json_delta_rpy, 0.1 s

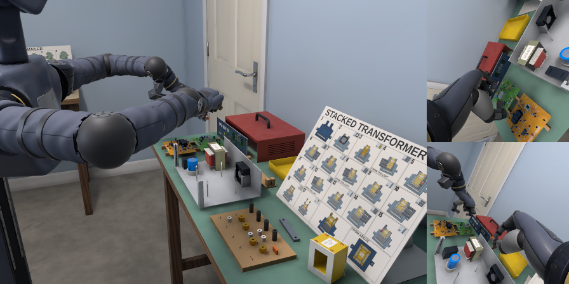R 533 66 1058, 11 59 -80, 42 70 58, 0, tips 15 38 124, 17 51 125, 7 45 62, -10 43 56, -22 41 51. L 492 330 969, 4 25 -97, -99 10 -2, 17, tips 17 -24 106, 17 -69 107, 6 -43 74, -10 -40 66, -21 -39 60. Base. Camera 477 -1007 1397, 7 93 -37, 100 -8 -2

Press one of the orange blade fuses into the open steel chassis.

{"right": {"position": {"x": -1.9, "y": 3.9, "z": -2.7}, "rotation": {"roll": -0.6, "pitch": 0.7, "yaw": -1.2}}, "left": {"position": {"x": 3.4, "y": 0.2, "z": -1.4}, "rotation": {"roll": -0.8, "pitch": -0.5, "yaw": -1.8}}}
